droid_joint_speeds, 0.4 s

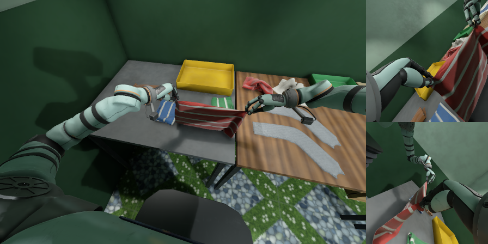R joints 93 60 -111 80 -6 68 44, 500 -135 982, -5 53 -84, -9 84 54, 0, tips 10 36 104, 17 33 102, 2 42 107. L joints 28 55 -25 127 50 -58 51, 494 158 994, 38 -28 -88, -79 39 -47, 0, tips 13 -37 105, 19 -46 107, 3 -36 102. Torso joints 265. Base. Head 14 49. Camera 121 20 1382, 56 16 -81, 25 -97 -3

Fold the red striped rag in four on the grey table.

[-0.07, 0.13, -0.02, 0.35, 0.04, -0.30, -0.02, 1.00, 0.000, 0.000, 0.000, 0.000, 0.000, 0.000, 0.000, 0.000, 0.000, -0.26, 0.03, 0.00, 0.17, -0.13, 0.09, -0.03, 1.00, 0.000, 0.000, 0.000, 0.000, 0.000, 0.000, 0.000, 0.000, 0.000, 0.000, 0.000, 0.000, 0.000, 0.00, 0.00]
